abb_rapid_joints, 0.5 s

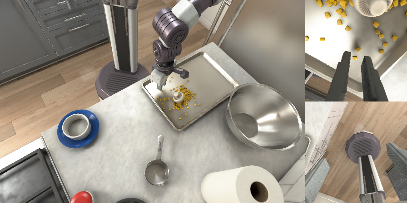R joints 132 5 -103 87 -83 41 169, 476 -9 1265, 0 0 -100, 0 -100 0, 104. L joints 99 48 -121 102 -67 -1 28, 479 335 945, 0 5 -100, 91 -41 -2, 20. Torso joints 818. Camera 875 312 1557, -46 0 -89, -16 98 8
T_ROB_R: MoveAbsJ [131.5,5.4,-103.5,87.5,-83.5,41.5,169.4], vmax, fine, tool0;
T_ROB_R: g_MoveTo 104.0;
T_ROB_L: MoveAbsJ [99.3,48.4,-121.2,102.1,-67.2,-1.1,27.9], vmax, fine, tool0;
T_ROB_L: g_MoveTo 19.8;
Set_torso [817.7];

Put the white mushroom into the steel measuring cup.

T_ROB_R: MoveAbsJ [131.4,5.2,-103.6,87.3,-83.4,41.4,169.4], vmax, fine, tool0;
T_ROB_L: MoveAbsJ [112.6,37.2,-132.3,100.6,-79.4,-2.4,52.3], vmax, fine, tool0;
T_ROB_L: g_MoveTo 37.8;
